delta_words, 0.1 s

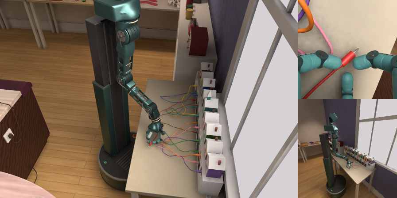R 31 1300 987, -30 83 -47, -95 -28 12, 21, tips 0 -19 137, 16 9 136, -16 9 136. Base. Camera 1309, 1 67 74, 100 -2 0

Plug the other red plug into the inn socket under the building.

R left 2 down 1 away 1 tipaway 0 close 1t500501500i500500500m500500500 B500500500
